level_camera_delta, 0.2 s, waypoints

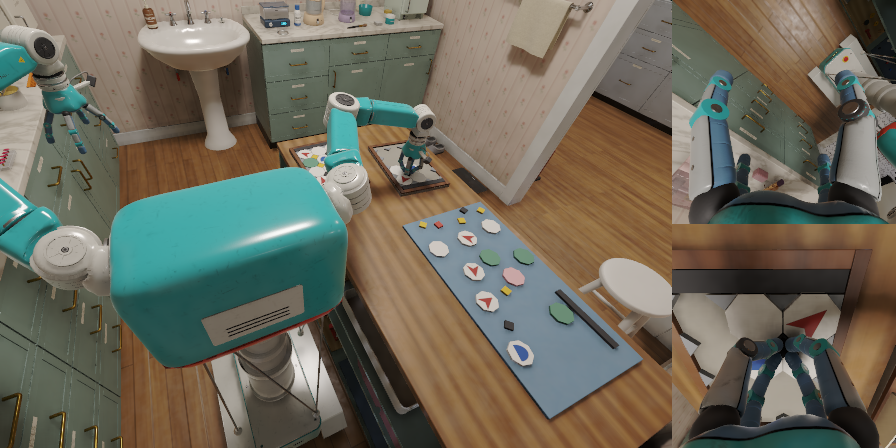R 318 731 961, 0 100 -1, -90 1 44, 9, tips 0 -11 122, 11 0 123, 0 11 123, -13 0 123. L -631 494 736, 0 100 0, 91 0 41, 126, tips 0 73 123, 73 0 123, 0 -73 123, -73 0 123. Base. Camera 768, 4 74 68, 100 -6 0

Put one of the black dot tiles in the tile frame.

R500503501500500500491t500515491i477500485m500476483r524500484 B500500500
